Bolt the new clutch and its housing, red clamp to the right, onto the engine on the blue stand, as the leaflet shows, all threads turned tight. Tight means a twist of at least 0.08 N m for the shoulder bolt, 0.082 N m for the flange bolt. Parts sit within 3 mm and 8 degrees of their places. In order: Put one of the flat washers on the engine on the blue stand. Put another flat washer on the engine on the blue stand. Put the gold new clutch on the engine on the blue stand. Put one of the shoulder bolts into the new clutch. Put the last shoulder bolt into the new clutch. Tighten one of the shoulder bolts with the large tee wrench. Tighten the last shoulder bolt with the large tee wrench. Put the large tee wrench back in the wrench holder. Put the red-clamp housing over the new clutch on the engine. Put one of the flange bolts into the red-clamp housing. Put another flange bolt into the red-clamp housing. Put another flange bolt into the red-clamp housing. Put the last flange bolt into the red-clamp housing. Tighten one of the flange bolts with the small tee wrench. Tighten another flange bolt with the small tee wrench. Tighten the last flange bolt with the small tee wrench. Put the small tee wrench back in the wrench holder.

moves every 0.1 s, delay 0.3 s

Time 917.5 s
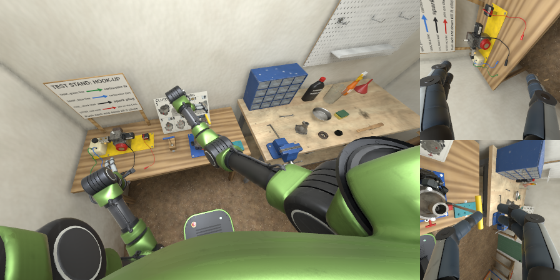C558 R488660400570559540552419528026t500478646i512521647m488521646e508624314 L383671310453565560539576449126t500575645i512426647m488426647e451655222 E488558

R514500485501435499500
R516500488501434499500
R517499491501434500500
R518499494500433500500
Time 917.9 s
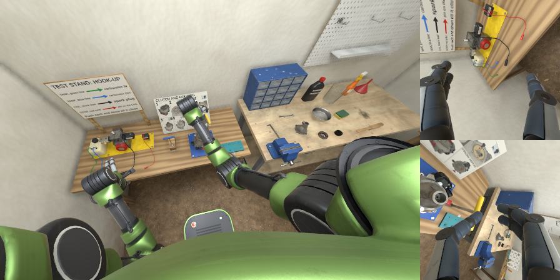C558 R489659396531559574523419554026t500478646i512521647m488521646e520641300 L383671310453565560539576449126t500575645i512426647m488426647e451655222 E488558

R518499497500433499500
R518499500501433499500
R517499504501433500500
R516499507501433500500
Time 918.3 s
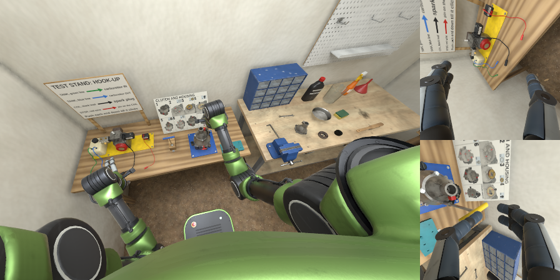C558 R493659394470559575479419555026t500478646i512521647m488521646e535649290 L383671311453565560539576449126t500575645i512426647m488426647e451655223 E488558

R515499510500433500500
R512500511500436500500
R509503510500445500500
R506508508501457500500
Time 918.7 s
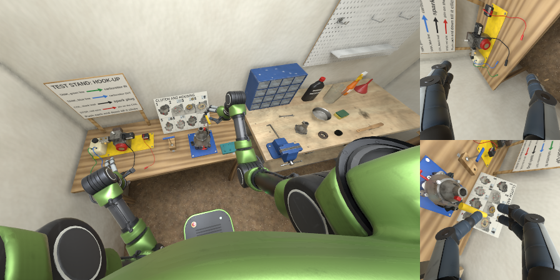C558 R497659395426559532446419523026t500478646i512521647m488521646e542646299 L383671311453565560539576449126t500575645i512426647m488426647e451655223 E488558

R504514504501472499500
R502519501501483499500
R500521499501491499500
R498521499500495500500
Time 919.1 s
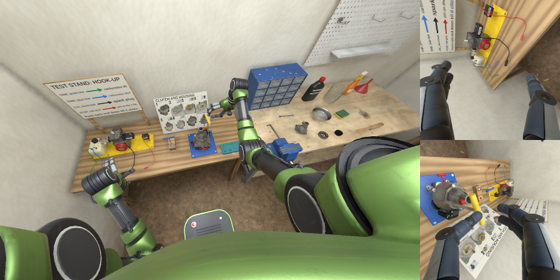C558 R500661397420558483443419488026t500478646i512521647m488521646e543633318 L383671310453565560539576449126t500575645i512426647m488426647e451655222 E488558

R495518498500497500500
R492514497
R491510496
R492507496
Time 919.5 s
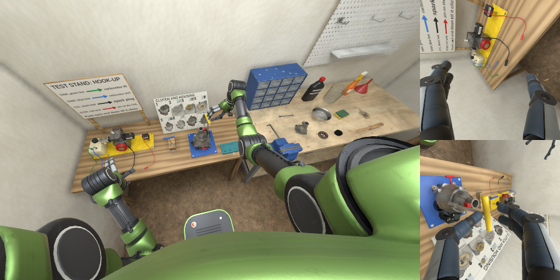C558 R500668398423558474445419481026t500478646i512521647m488521646e542629323 L383671310453565560539576449126t500575645i512426647m488426647e451655222 E488558

hold
hold
hold
R500500499
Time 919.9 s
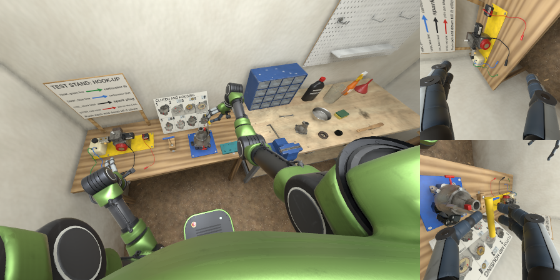C558 R497672397424558473445419480026t500478646i512521647m488521646e541629322 L383671310453565560539576449126t500575645i512426647m488426647e451655222 E488558

hold
hold
Rt500506500i500494500m500496501
hold
Rt500506500i500494500m500495500
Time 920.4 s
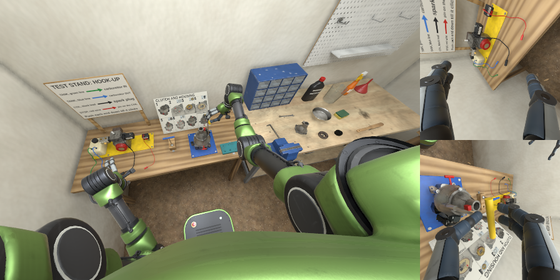C558 R497673397424559473445419480026t500478646i512521647m488521646e541629322 L383671310453565560539576449126t500575645i512426647m488426647e451655222 E488558

Rt500506500i500494500m500494500
Rt500506500i500494500m500494500
Rt500506500i500497500m500494500
Rt500502499i500497499m500499499
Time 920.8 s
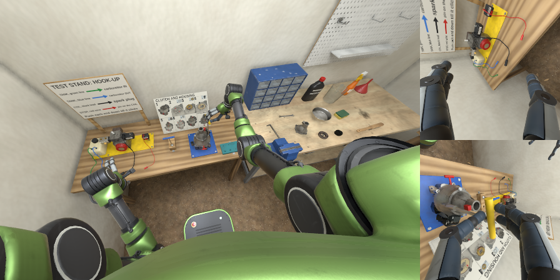C558 R497673397424559473445419480015t500484646i512515647m488517647e541629322 L383671310453565560539576449126t500575645i512426647m488426647e451655222 E488558

Rt500512494i500489495m500491496
Rt500521488i500481491m500483492
Rt500528483i500476488m500478489
R500499498501505500500
R499499496501513500500t500526485m500478490
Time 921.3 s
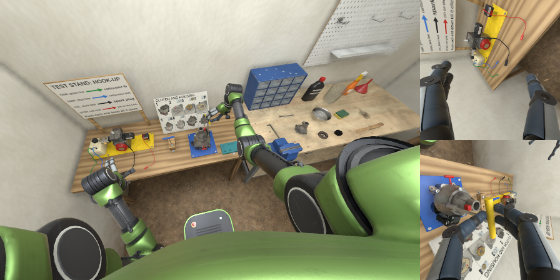C558 R497673397424559473445419480009t500487646i512513647m488514647e541629322 L383671310453565560539576449126t500575645i512426647m488426647e451655222 E488558

R498499494500524500500
R496499492500534500500
R494500492500543500500
R493500492500550500500
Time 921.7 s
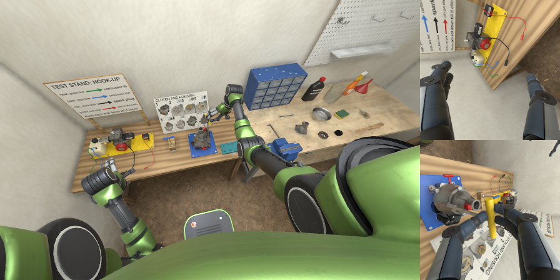C558 R497673396422559477444419483008t500489645i512513647m488513646e541631320 L383671310453565560539576449126t500575645i512426647m488426647e451655222 E488558

R492500493500554500500
R492499495500557501500
R491499497500557501500
R491499499500558501500
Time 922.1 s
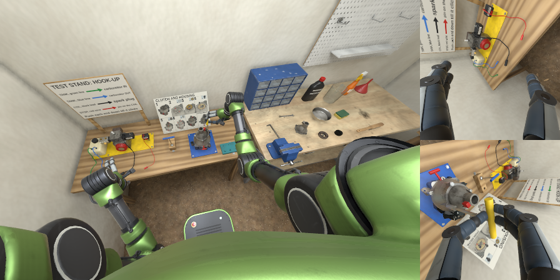C558 R495673396421559514442419510008t500489645i512513647m488514646e542642305 L383671310453565560539576449126t500575645i512426647m488426647e451655222 E488558

R491499500500558501500
R491500501500558501500
R492499503501558501500
R493499504501558500500
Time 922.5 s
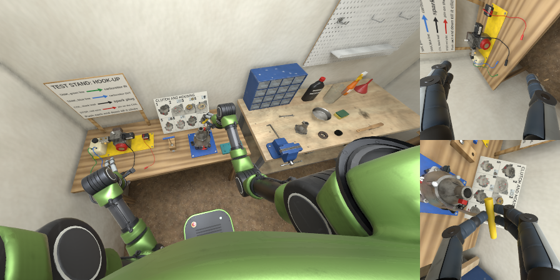C558 R492673396446559560460419544008t500489645i512513647m488513646e539649291 L383671311453565560539576449126t500575645i512426647m488426647e451655222 E488558

R494499506500559500500
R495499507500559501500
R496499507500558501500
R498499507501558501500
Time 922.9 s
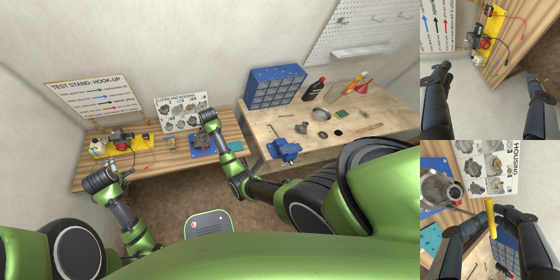C558 R490673398496559581497419558008t500489645i512513647m488514646e532649290 L383671311453565560539576449126t500575645i512426647m488426647e451655223 E488558

R500499507501555500500
R502499506500551500500
R502498505500542501500
R503498503500531501500
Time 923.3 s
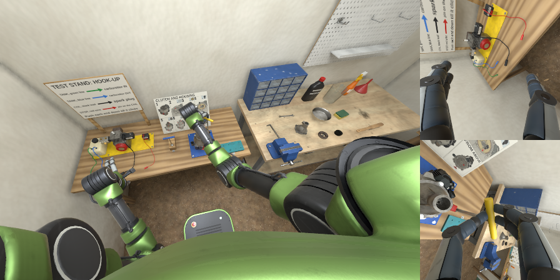C558 R490673401548558565534419547008t500489645i512513647m488514646e518639302 L383671311453565560539576449126t500575645i512426647m488426647e451655222 E488558

R503498501501519501500
R502498499501510501500
hold
R501498498500501501500
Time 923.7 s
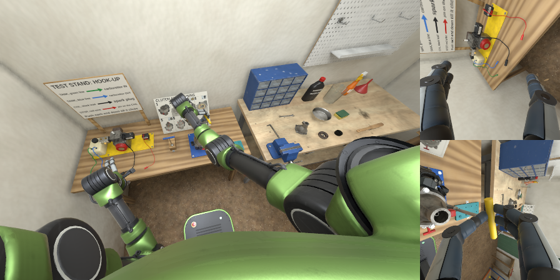C558 R491673402575558532553419523008t500489645i512513647m488514646e508622317 L383671310453565560539576449126t500575645i512426647m488426647e451655222 E488558

Rt500525486i500476488
hold
hold
hold
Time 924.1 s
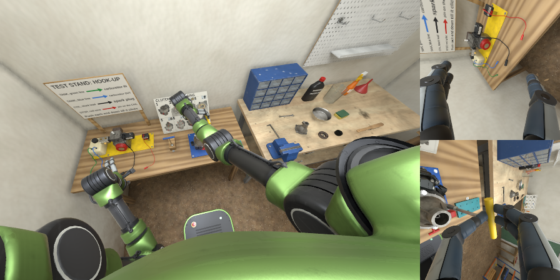C558 R491673402577558526555419518008t500489645i512513647m488514646e507618319 L383671310453565560539576449126t500575645i512426647m488426647e451655222 E488558

R502500499
R502500499501500501500
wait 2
R502500499500500501500t500519491i500482492m500483493
Rt500507497i500493498m500494498
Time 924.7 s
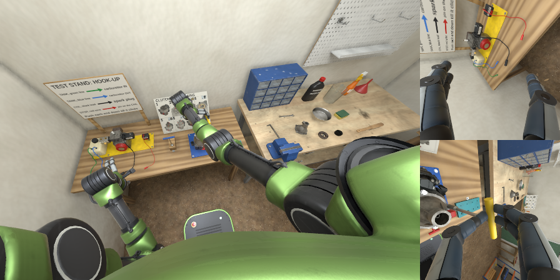C558 R491673402577559526556419518008t500489645i512513647m488514646e507619319 L383671310453565560539576449126t500575645i512426647m488426647e451655222 E488558

Rt500499500i500501500m500501500
Rt500498500i500502500m500502500
Rt500497500i500503500m500503500
Rt500496500i500504500m500503500
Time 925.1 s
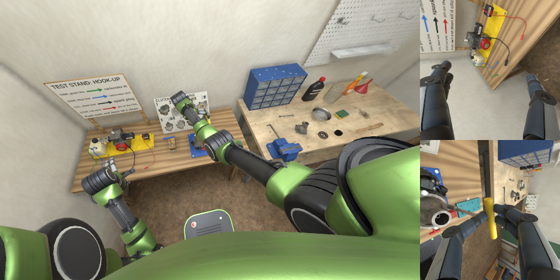C558 R492673402576559526556419518008t500488645i512513647m488514646e508619319 L383671310453565560539576449126t500575645i512426647m488426647e451655222 E488558

Rt500493500i500507499m500506500
Rt500494500i500505499m500504500
hold
Rt500498500i500501500
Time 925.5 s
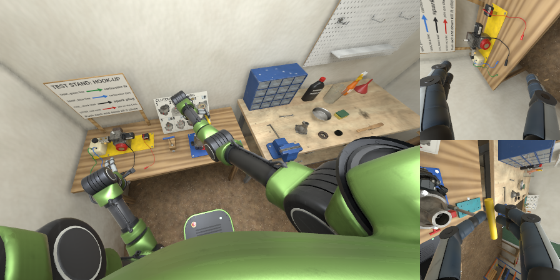C558 R492673402576559526557419518017t500484645i512517647m488518647e508619319 L383671310453565560539576449126t500575645i512426647m488426647e451655222 E488558

R500498498
R498496497
R495494496
R492490496500499500500
R491485496500498500500
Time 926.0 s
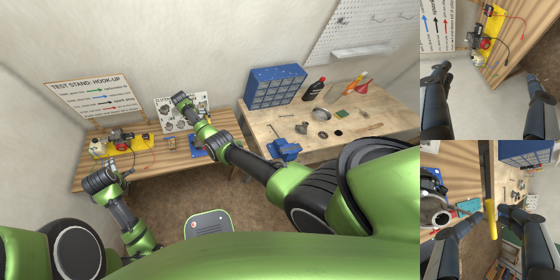C558 R491673402576559526557419518026t500479645i512521646m488521647e508619319 L383671310453565560539576449126t500575645i512426647m488426647e451655222 E488558

R493477496500496500500
R497470495500493500500
R500470494500486500500
R502475492500477499500
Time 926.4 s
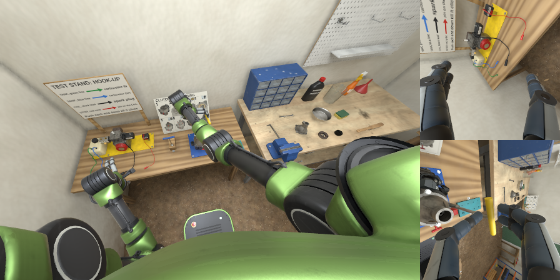C558 R489670401576559527556420519026t500478645i512521646m488521647e507619319 L383671310453565560539576449126t500575645i512426647m488426647e451655222 E488558

R504485489500464499500
R506493487500453499500
R509497485500444499500
R512499484500438499500
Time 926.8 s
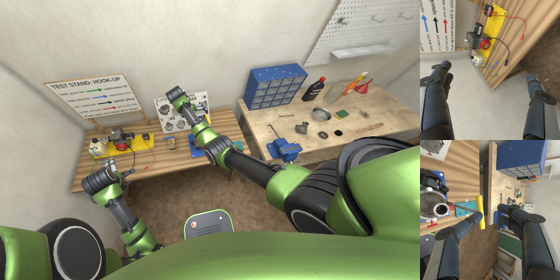C558 R488661400571560538553420527026t500478645i512521646m488521647e508624314 L383671310453565560539576449126t500575645i512426647m488426647e451655222 E488558

R514499486501435499500
R516500488501434500500
R517499491501433500500
R518499494500433500500
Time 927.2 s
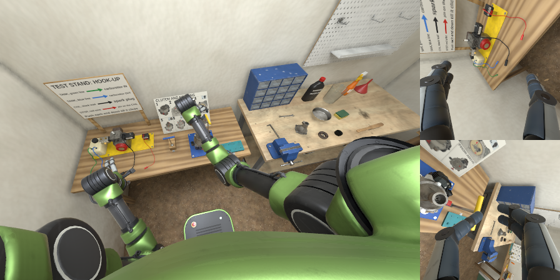C558 R489659397537559571528420552026t500478645i512521646m488521647e520641299 L383671310453565560539576449126t500575645i512426647m488426647e451655222 E488558

R518499498501433500500
R517499501501433500500
R517500504501433500500
R516499507501433500500
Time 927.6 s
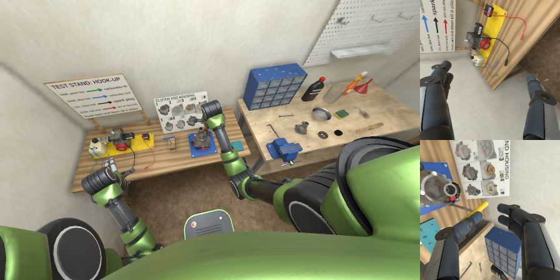C558 R493659394469559574478419555026t500478645i512521646m488521647e537649291 L383671311453565560539576449126t500575645i512426647m488426647e451655223 E488558

R514499510501434500500
R512499511501436500500
R509503510500445500500
R506508508500456500500
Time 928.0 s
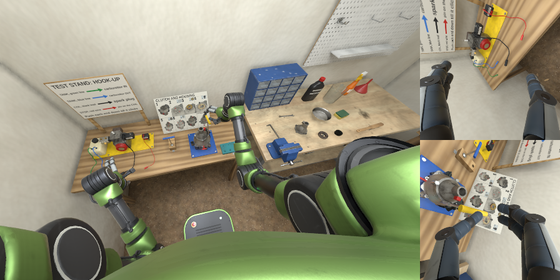C558 R497660395428559538448419528026t500478645i512521646m488521647e542646300 L383671311453565560539576449126t500575645i512426647m488426647e451655223 E488558

R503514504501471499500
R502519501501483499500
R500521499501491499500
R498521499500495500500
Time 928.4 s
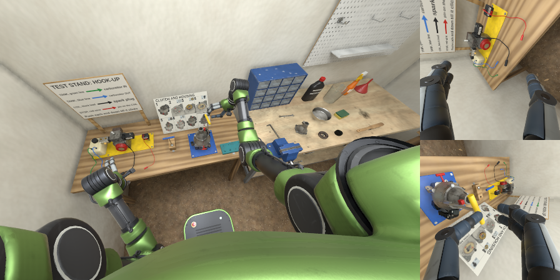C558 R500661397420558485443418490026t500478645i512521646m488521647e543632319 L383671310453565560539576449126t500575645i512426647m488426647e451655222 E488558

R495518498
R492515497
R491510496
R492507496501500499500
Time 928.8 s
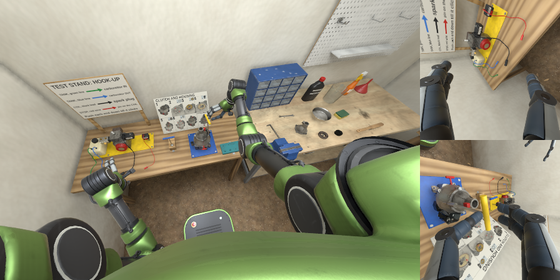C558 R500668398424558472445419480026t500478645i512521646m488521647e542628324 L383671310453565560539576449126t500575645i512426647m488426647e451655222 E488558

hold
hold
hold
hold
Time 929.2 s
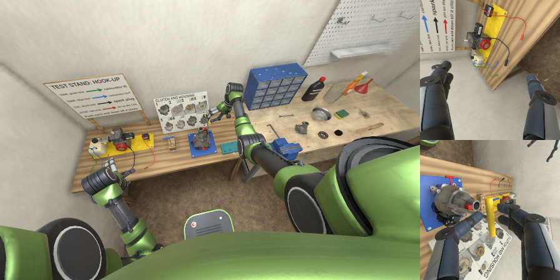C558 R497672397424558471445419480026t500478645i512521646m488521647e541628323 L383671310453565560539576449126t500575645i512426647m488426647e451655222 E488558

Rt500504500i500495500m500495500
hold
Rt500504500m500495500
R500499498t500504500i500495500m500495500
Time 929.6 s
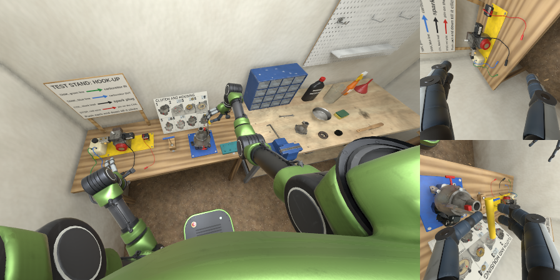C558 R497673397424559472445419479025t500479645i512520646m488520647e541629323 L383671310453565560539576449126t500575645i512426647m488426647e451655222 E488558

Rt500504500i500495500m500495500
Rt500504500m500495500
Rt500504500i500495500m500494500
Rt500504498i500496498m500495498
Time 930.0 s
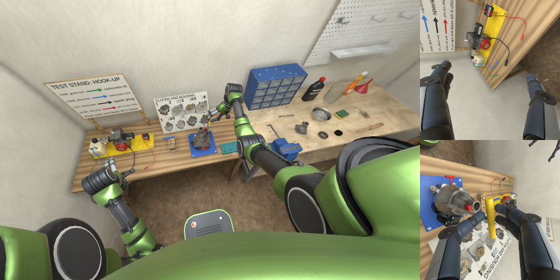C558 R497673397424559472445419479015t500484645i512515646m488515647e541629323 L383671310453565560539576449126t500575645i512426647m488426647e451655222 E488558

Rt500514493i500488495m500487494
Rt500524487i500481491m500480490
R500500498500505500500t500526485i500480490m500479489
R499499496500514500500t500525486i500480490
R498499494500525500500
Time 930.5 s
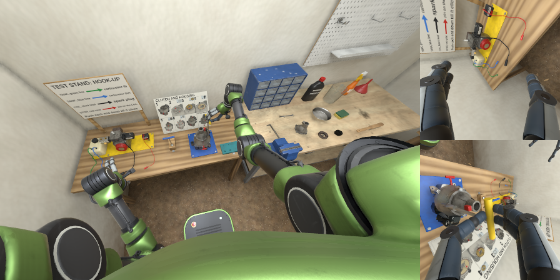C558 R497673397424559472445419479009t500486644i512512646m488512647e541629323 L383671310453565560539576449126t500575645i512426647m488426647e451655222 E488558

R497500492500534501500t500524487m500479490
R495500492500543501500
R493500492500550501500
R492500493500555500500
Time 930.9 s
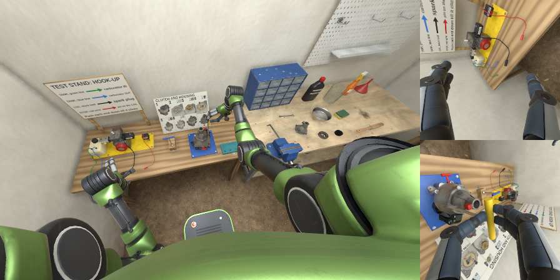C558 R496673396421559486442419490008t500487644i512512646m488512646e542633318 L383671310453565560539576449126t500575645i512426647m488426647e451655222 E488558

R491500495500557500500
R490500497500558501500
R490500498500558501500
R490500500500558501500
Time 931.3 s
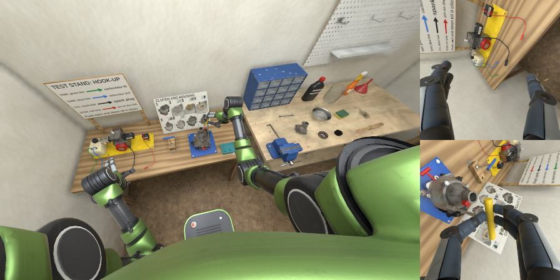C558 R494673396429559539448419528008t500487644i512512646m488512646e541647297 L383671310453565560539576449126t500575645i512426647m488426647e451655222 E488558

R491499501500558500500
R492499503500558500500
R493499505500558501500
R494499506500559501500
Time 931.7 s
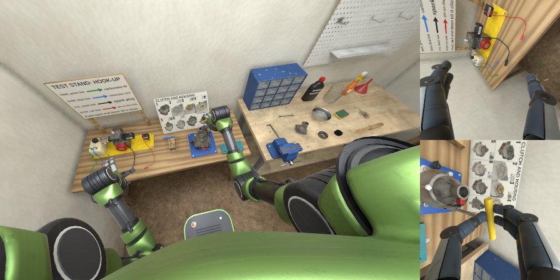C558 R491673397463559572473419552008t500487644i512512646m488512646e538650289 L383671311453565560539576449126t500575645i512426647m488426647e451655223 E488558

R495500507500559501500
R496499507500559500500
R498499507500558500500
R500499507500555500500
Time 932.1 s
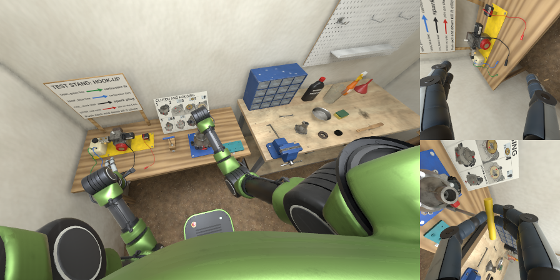C558 R490673399516559579512419558008t500487644i512512646m488512646e529647292 L383671311453565560539576449126t500575645i512426647m488426647e451655223 E488558

R501499507500551500500
R502499505500542501500
R503499502500532501500
R503498500501520501500
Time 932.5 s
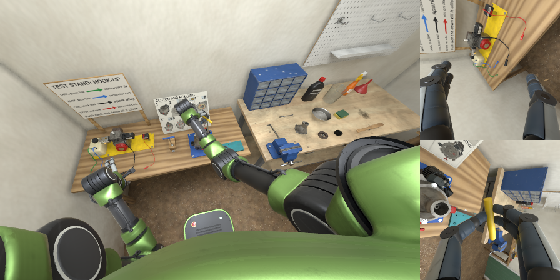C558 R491673401562559552545419538008t500487644i512512646m488512646e515635306 L383671310453565560539576449126t500575645i512426647m488426647e451655222 E488558

hold
hold
hold
hold
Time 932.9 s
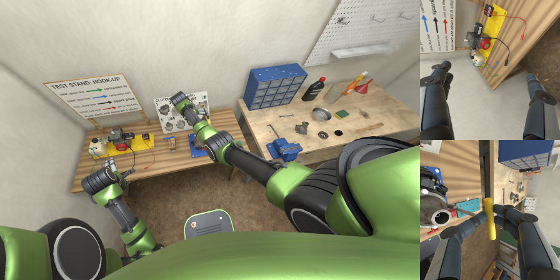C558 R491673402577558526555419519008t500487644i512512646m488512646e507619319 L383671310453565560539576449126t500575645i512426647m488426647e451655222 E488558

hold
Rt500512495i500489496m500489496
R501499499t500499500i500499500m500499500
Rt500499500i500501500m500501500
Rt500498500i500503500m500503500
Rt500498500i500504500m500504500
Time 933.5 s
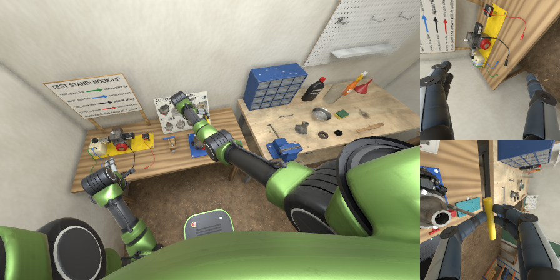C558 R491673402577559526556419518009t500486644i512512646m488512647e507619319 L383671310453565560539576449126t500575645i512426647m488426647e451655222 E488558

Rt500495500i500507500m500507500
Rt500494501
Rt500496501
hold
Rt500499500
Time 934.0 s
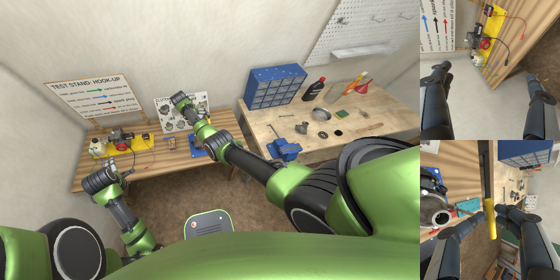C558 R491673402577559526556419518021t500481645i512519646m488519647e507619319 L383671310453565560539576449126t500575645i512426647m488426647e451655222 E488558

R500498498i500501500
R497495498500500501500
R495491497
R493487496500500502500
R494481495500498501500
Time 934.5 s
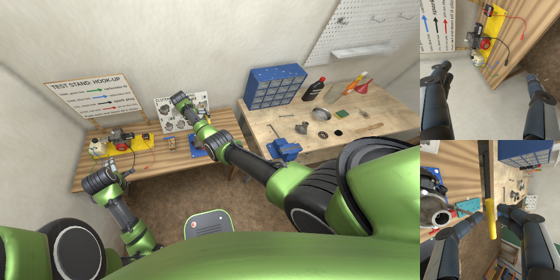C558 R491673402577559526556419518025t500478645i512520646m488521647e507619319 L383671310453565560539576449126t500575645i512426647m488426647e451655222 E488558

R496474495499496501500
R498471495500490500500
R500473494500483499500
R502480491500472499500
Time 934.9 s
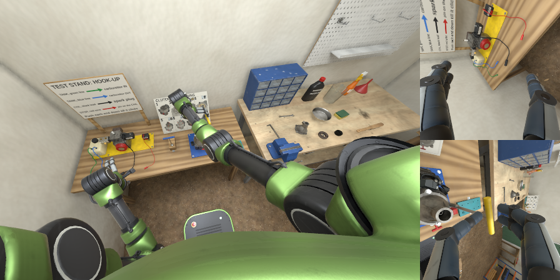C558 R489669401576560526557420519026t500478645i512521646m488521647e507619318 L383671310453565560539576449126t500575645i512426647m488426647e451655222 E488558

R504489488500460499500
R507495486500449499500
R509499484501441499500
R512499485501437499500
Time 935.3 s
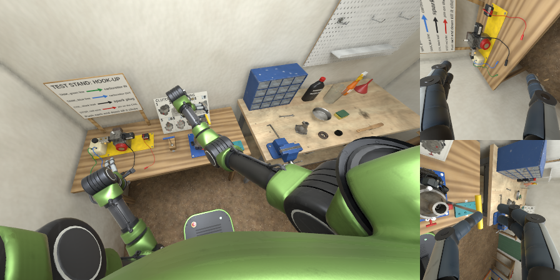C558 R488660399567560543551420532026t500478645i512521646m488521647e511630310 L383671310453565560539576449126t500575645i512426647m488426647e451655222 E488558

R515500486501435500500
R517499489501434500500
R518500492501433500500
R518499496501433500500
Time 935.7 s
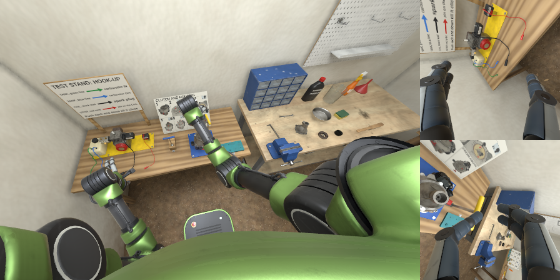C558 R490659396525560576519420557026t500478645i512521646m488521647e526645295 L383671310453565560539576449126t500575645i512426647m488426647e451655222 E488558

R517499499501433500500
R517499502501433500500
R516499505501433500500
R515499508501433500500
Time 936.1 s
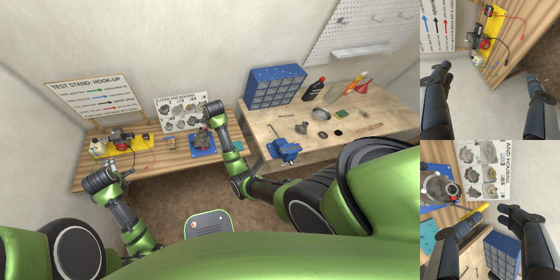C558 R493659394471559575480419556026t500478645i512521646m488521647e536649290 L383671311453565560539576449126t500575645i512426647m488426647e451655223 E488558

R514499511501434500500
R511501511501440500500
R508505509500450500500
R505511506500464500500
